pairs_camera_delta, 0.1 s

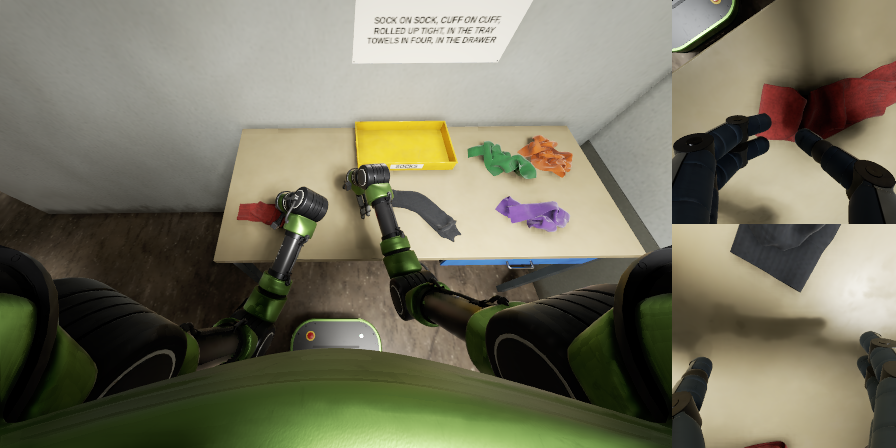R 73 -92 940, 0 45 89, 51 77 -39, 126, tips 0 -75 145, 12 74 147, -12 74 147. L -151 -16 835, -12 33 94, -80 -59 11, 21, tips 0 19 144, 12 -20 146, -12 -20 145. Base. Head 0 63. Camera 1674, 0 -45 -89

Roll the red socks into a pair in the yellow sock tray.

R: position x=+0 y=+0 z=+0 thumb thumb_x=+0 thumb_y=+0 thumb_z=+0 index index_x=+0 index_y=+0 index_z=+0 middle middle_x=+0 middle_y=+0 middle_z=+0 | L: position x=-33 y=-16 z=+19 rotation rx=-2.0 ry=-1.6 rz=-11.0 grip=-6 thumb thumb_x=+0 thumb_y=-7 thumb_z=-2 index index_x=+0 index_y=+5 index_z=-1 middle middle_x=+0 middle_y=+5 middle_z=-1 | base forward=+0 left=+0 turn_left=+0.0 | head pan=+0.1 tilt=+0.0
